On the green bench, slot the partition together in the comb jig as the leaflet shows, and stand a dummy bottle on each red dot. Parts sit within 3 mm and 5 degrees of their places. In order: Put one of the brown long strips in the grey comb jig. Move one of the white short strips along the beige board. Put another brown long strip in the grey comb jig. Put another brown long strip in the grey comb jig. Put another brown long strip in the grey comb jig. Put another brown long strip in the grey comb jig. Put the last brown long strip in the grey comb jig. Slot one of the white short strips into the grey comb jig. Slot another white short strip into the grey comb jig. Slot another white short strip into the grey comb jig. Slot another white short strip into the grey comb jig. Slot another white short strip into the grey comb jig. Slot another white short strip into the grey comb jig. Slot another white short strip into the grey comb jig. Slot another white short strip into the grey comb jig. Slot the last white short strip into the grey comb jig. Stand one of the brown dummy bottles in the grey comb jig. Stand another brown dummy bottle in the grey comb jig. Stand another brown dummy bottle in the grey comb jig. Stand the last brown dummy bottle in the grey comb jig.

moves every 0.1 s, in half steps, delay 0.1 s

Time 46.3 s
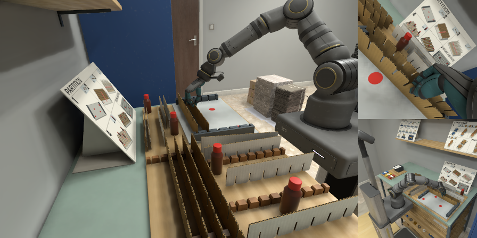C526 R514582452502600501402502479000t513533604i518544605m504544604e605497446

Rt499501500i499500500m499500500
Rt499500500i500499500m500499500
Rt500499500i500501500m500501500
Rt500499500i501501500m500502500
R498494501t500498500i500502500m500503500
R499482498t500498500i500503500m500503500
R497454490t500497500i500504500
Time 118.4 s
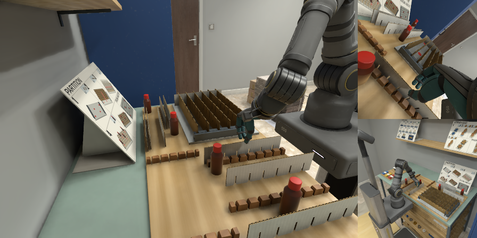C526 R546580376500600500476500597013t513527604i517552605m504552605e599484395

R498524501
R498516501
hold
hold
hold
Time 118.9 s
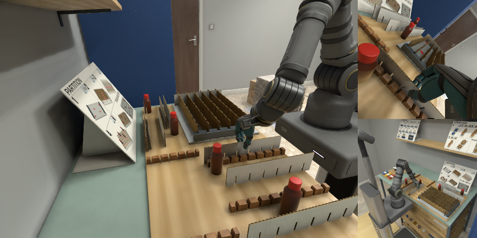C526 R546584376500600500476500597013t513527604i517552605m504552605e596486394

Rt500505500i500494500m500494500
Rt500508500i500492499m500492499
hold
hold
Rt500505499i500497499m500498499
Rt500507498i500495498m500497498
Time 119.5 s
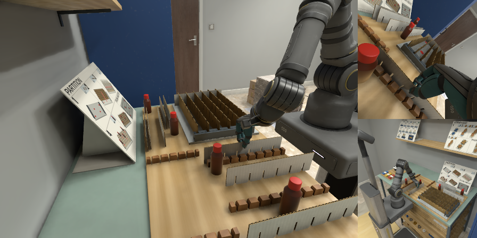C526 R546584376500600500476500597000t513532605i517546605m504545605e596486394

Rt500509497i500493498m500497497
Rt500510496i500492497m500496496
Rt500511495i499491496
Rt501513495m500495497
hold
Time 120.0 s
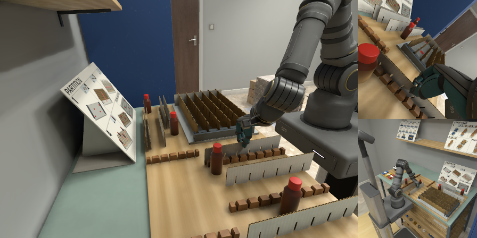C526 R546584376500600500476500597000t513533604i518544604m503544603e596486394

hold
R501480502
R499458503
R498430510
R493414523
R487414553
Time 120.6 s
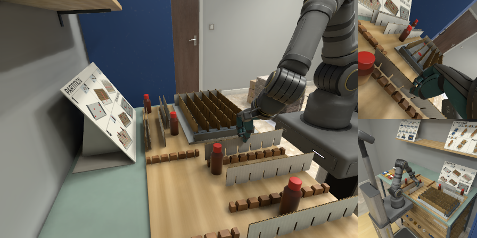C526 R546578376500600500476500597000t513533604i517544604m503544603e600484395

R481428585497500499500
R475454610
R472474622497502499500
R470484627
R470488627
